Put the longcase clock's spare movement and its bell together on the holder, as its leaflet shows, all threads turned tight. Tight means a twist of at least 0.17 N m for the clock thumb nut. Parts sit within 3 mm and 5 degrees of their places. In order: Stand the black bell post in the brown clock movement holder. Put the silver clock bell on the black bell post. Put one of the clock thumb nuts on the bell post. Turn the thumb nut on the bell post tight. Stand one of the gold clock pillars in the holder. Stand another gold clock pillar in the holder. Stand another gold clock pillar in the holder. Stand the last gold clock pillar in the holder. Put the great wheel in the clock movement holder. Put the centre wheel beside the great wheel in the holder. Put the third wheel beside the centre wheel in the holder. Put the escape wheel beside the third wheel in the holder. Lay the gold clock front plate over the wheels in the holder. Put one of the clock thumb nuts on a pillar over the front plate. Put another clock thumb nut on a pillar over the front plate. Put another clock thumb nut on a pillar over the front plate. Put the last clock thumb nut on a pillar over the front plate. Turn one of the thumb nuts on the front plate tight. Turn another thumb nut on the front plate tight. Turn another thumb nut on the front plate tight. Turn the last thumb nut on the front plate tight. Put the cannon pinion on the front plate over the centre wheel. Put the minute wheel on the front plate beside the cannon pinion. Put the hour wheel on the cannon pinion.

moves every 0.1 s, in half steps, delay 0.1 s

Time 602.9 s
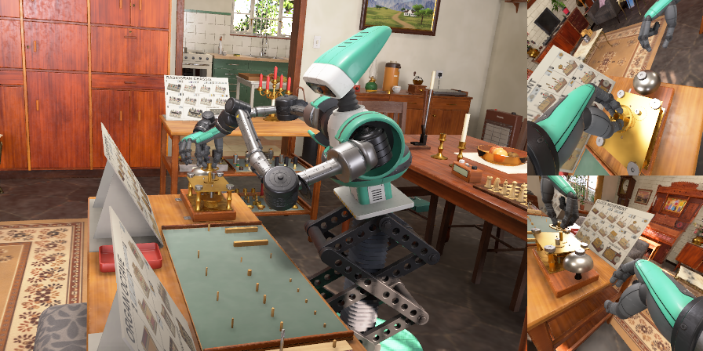C516 R445625716513586450437468429036t515521624i524572625m506572626r490540566l479539560e531576778 L466609655504600503593497463010t515467624i525444626m506441625r490459560l478460555e520601579

L501502497499500503500
hold
hold
hold
hold
L499502498499500503500
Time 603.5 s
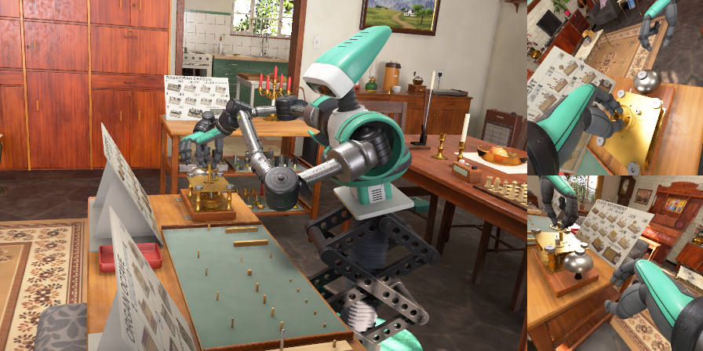C516 R445625716513586450437468429036t515521624i524572625m506572626r490540566l479539560e531576778 L466609655503600502593498462010t515467624i525444626m506441626r490459560l478460555e521601578

L499506498
L500508500498500501500
L500506500
L502506499
L502506499
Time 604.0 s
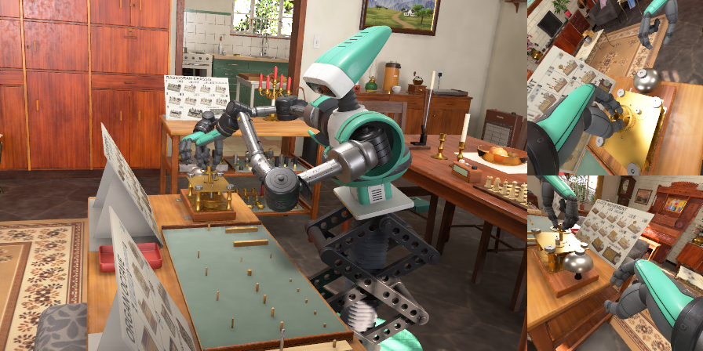C516 R445625716513586450437468429036t515521624i524572625m506572626r490540566l479539560e531576778 L465610655502600501593499462010t515467624i525444626m506441625r490459560l478460555e521602578

L502508499m500503499
L500510500i499505499
Lt502493498r500500499l500500499
hold
hold
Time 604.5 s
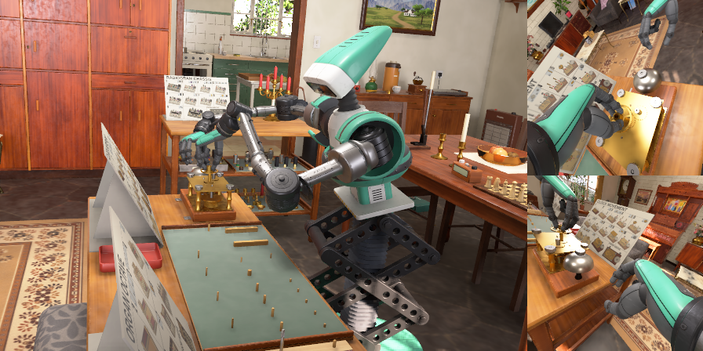C516 R445625716513586450437468429036t515521624i524572625m506572626r490540566l479539560e531576778 L465610655501600502593499463009t515468624i525445626m506442625r490459560l478460554e521602578

L502504499
L502496499
L502490499
L502486499
Lt502495499i498504499m500502499
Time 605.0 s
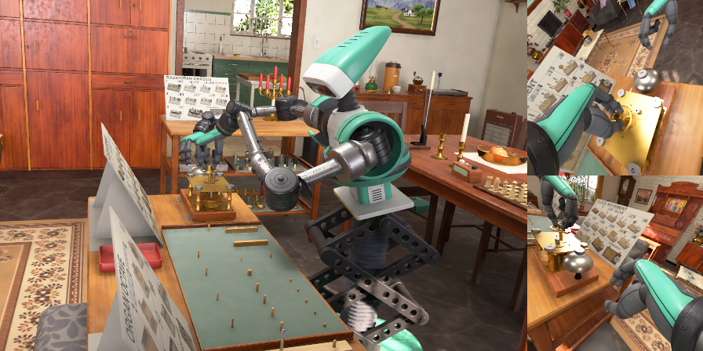C516 R445625716513586450437468429036t515521624i524572625m506572626r490540566l479539560e531576778 L465609655502600501593498463009t515467624i525444626m506442625r490459559l478460554e521602578

L500494500
Lr500500501l501500501
Lt501494499i499504498
hold
hold
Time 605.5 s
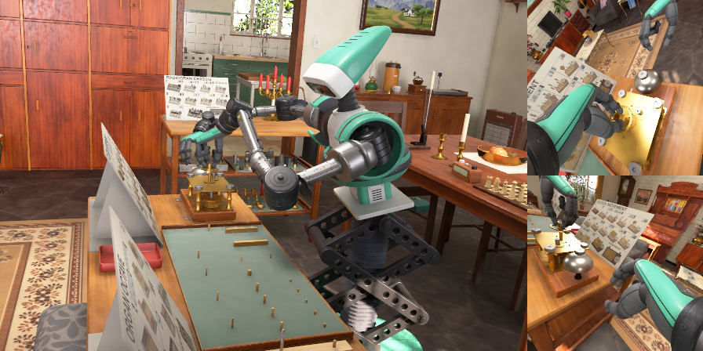C516 R445625716513586450437468429036t515521624i524572625m506572626r490540566l479539560e531576778 L465609655502600501593498462010t515468625i524444626m506442625r490459560l479460555e520601578

L500500500504500499500
L500502500505500496500
hold
L500500500502500499500
hold
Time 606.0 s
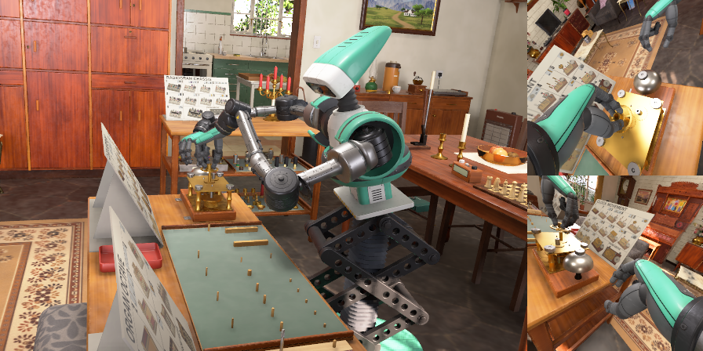C516 R445625716513586450437468429036t515521624i524572625m506572626r490540566l479539560e531576778 L465609655504600504593498462010t515468625i524444626m506442625r490459560l479460555e521602578

hold
hold
L503502501497500499500
L503506503
L503506501
L503506501
